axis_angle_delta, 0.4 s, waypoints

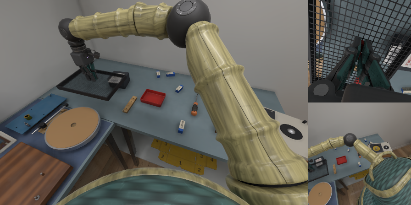R 681 383 180, 0 0 -100, 97 -25 0, 6. Base. Head 3 46. Camera 131 4 568, 69 4 -72, 6 -100 0

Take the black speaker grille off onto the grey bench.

position: 0.0 0.0 -8.6; rotation: 0.26 0.97 -0.02 10.3; gripper: 0.0
